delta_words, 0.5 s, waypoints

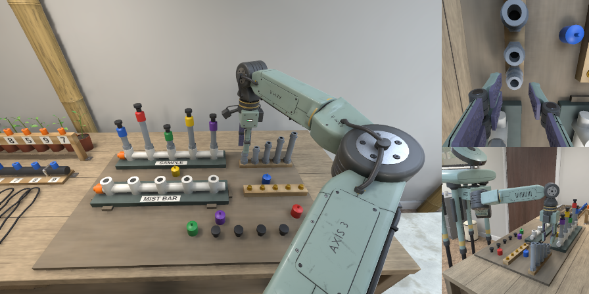R 89 378 544, 1 100 0, 2 0 -100, 35. Base. Head 0 35. Camera 488, 0 58 81, 100 0 0

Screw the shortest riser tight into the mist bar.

R right 1 down 25 away 1 tipaway 0 B500500500 E501499
